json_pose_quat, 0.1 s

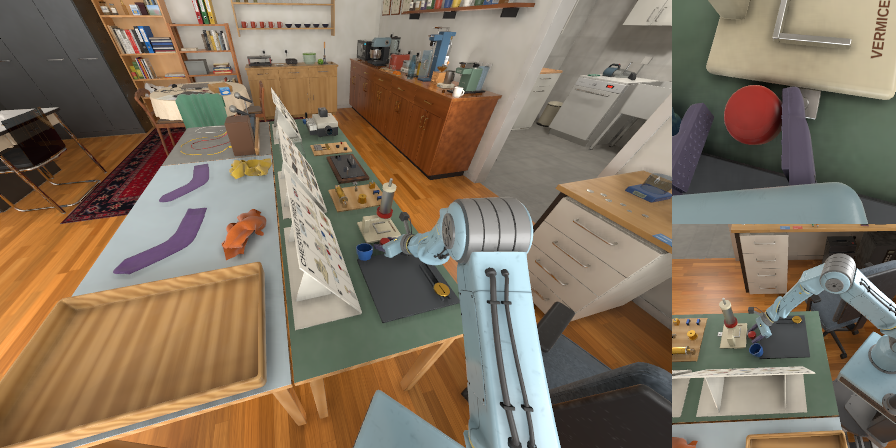R 607 358 827, 36 76 -54, 90 -43 -1, 54. Base. Camera 12 228 1425, 64 39 -67, 52 -86 0
{"arm": {"position": [0.607, 0.358, 0.827], "rotation": [0.259, -0.744, -0.467, -0.402], "gripper": 0.054}, "base": [0.000, 0.000, 0.000]}

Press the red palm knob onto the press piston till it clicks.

{"arm": {"position": [0.607, 0.358, 0.826], "gripper": 0.014}}
